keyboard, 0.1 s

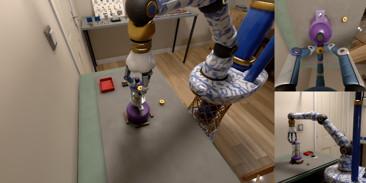R 5 324 353, -1 100 0, 97 1 -23, 19, tips 0 -17 146, 15 9 146, -15 9 146. Base. Camera 567, -2 70 71, 100 2 0

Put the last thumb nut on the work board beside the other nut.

> x15
